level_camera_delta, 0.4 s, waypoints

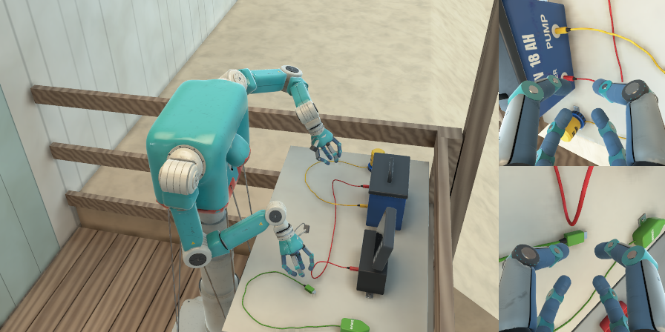R 115 1317 1186, 38 84 -40, -10 -39 -92, 40, tips 0 -27 123, 27 0 124, 0 26 123, -27 0 123. L 266 1190 1629, 46 87 -18, -83 35 -43, 35, tips 0 24 123, 24 0 123, 0 -24 123, -24 0 123. Base. Camera 1395, -3 60 80, 100 4 0

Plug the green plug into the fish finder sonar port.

R528559475500499499501t500500500i500500500m500500500r500500500 L500500500500500500499t500501500i500500500m500500500r500500500 B500500500
